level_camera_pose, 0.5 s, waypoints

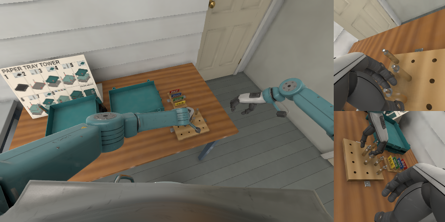R 359 554 374, 0 100 0, -87 0 49, 30, tips 15 24 125, 24 69 126, 7 69 126. L 112 655 370, 0 100 0, -41 0 -91, 30, tips 15 -24 125, 24 -69 126, 6 -70 125. Base. Camera 716, 0 83 56, 100 0 0
R590638343500600500413500549030t500500500i500500500m500500500 L528664342500600500459500409030t500500500i500500500m500500500 B500500500

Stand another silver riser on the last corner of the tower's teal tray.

R590638343500600500414500550030i500501500 L528664343500600500459500409016t500493500i500507500m500506500
